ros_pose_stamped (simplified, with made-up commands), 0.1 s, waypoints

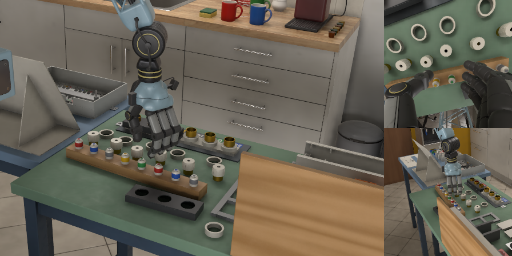R 654 -61 92, 1 0 -100, -24 -97 0, 67, tips 0 -47 176, 30 44 178, 0 44 178, -30 44 178. Camera -410 -792 742, 79 45 -43, 51 -86 5
pose: {position: {x: 0.6540, y: -0.0605, z: 0.0917}, orientation: {x: 0.993, y: -0.119, z: 0.005, w: 0.002}}
gripper: {position: 0.0675}
thumb: {thumb_x: 0.0000, thumb_y: -0.0465, thumb_z: 0.1758}
index: {index_x: 0.0303, index_y: 0.0442, index_z: 0.1781}
middle: {middle_x: 0.0000, middle_y: 0.0443, middle_z: 0.1781}
ring: {ring_x: -0.0303, ring_y: 0.0443, ring_z: 0.1780}

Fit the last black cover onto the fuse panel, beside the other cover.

pose: {position: {x: 0.6301, y: -0.0742, z: 0.0916}, orientation: {x: 0.974, y: -0.228, z: 0.000, w: 0.004}}
gripper: {position: 0.0683}
thumb: {thumb_x: 0.0000, thumb_y: -0.0476, thumb_z: 0.1759}
index: {index_x: 0.0303, index_y: 0.0446, index_z: 0.1782}
middle: {middle_x: 0.0000, middle_y: 0.0446, middle_z: 0.1781}
ring: {ring_x: -0.0303, ring_y: 0.0446, ring_z: 0.1781}
